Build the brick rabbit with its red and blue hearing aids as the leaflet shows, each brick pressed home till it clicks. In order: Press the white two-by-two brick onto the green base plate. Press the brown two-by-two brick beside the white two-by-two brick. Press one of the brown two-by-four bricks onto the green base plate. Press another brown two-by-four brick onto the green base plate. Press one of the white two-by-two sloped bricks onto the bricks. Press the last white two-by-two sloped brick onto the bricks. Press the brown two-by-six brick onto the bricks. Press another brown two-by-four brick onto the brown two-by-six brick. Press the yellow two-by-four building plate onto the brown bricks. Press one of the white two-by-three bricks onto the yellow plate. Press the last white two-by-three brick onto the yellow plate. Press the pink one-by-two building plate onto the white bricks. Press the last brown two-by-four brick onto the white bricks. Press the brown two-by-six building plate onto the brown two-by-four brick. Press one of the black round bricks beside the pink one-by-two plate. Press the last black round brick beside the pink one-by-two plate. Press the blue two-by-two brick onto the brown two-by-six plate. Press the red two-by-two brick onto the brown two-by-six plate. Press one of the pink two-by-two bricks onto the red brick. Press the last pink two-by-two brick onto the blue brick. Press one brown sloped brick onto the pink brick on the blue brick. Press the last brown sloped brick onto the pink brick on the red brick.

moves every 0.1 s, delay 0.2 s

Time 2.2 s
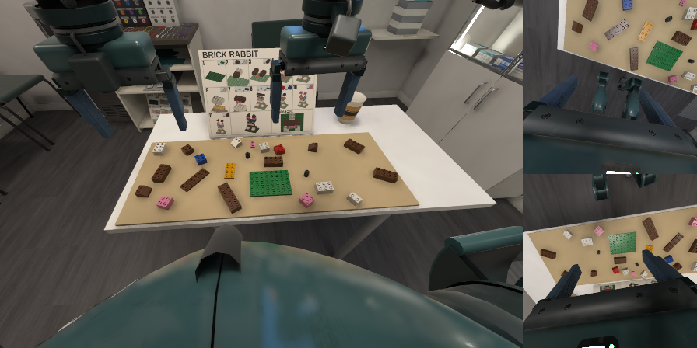C550 R522550329500600499401500484110e594507309 L453549318500600500599500515110e391505277 E491550

hold
B504497497
B515490490
B527481482
B536475476
B538474474
B533478478
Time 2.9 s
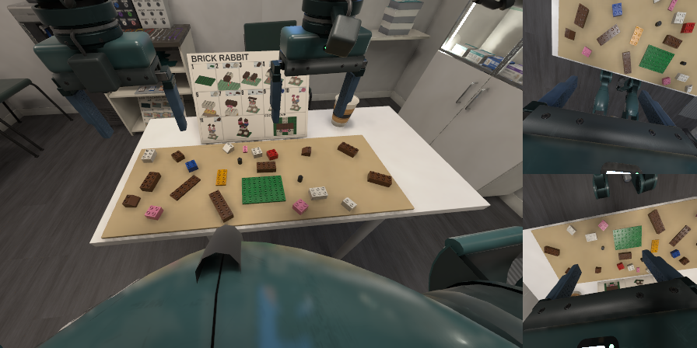C550 R522550328500600499401500484110e594507309 L453549318501600500599499515110e391505276 E491550

B521486486
hold
hold
hold
hold
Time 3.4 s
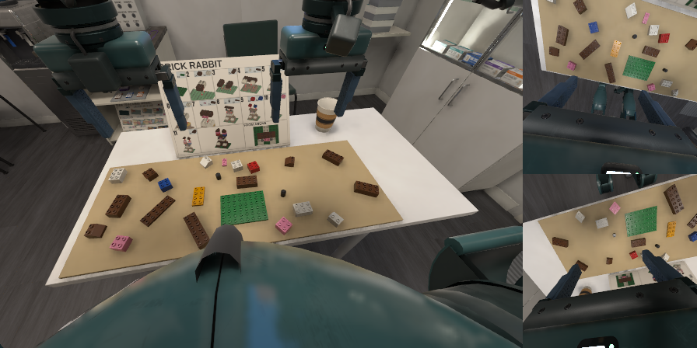C550 R522550329500600499401500484110e594507309 L453549318500600500599500515110e391505277 E491550

hold
hold
hold
E511499
E527497
E540495
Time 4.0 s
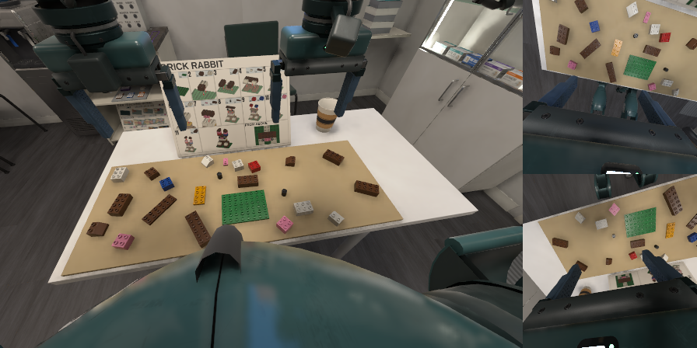C550 R522550328500600499401500484110e594507309 L453549318500600500599500515110e391505277 E491550

E536496
hold
hold
hold
hold
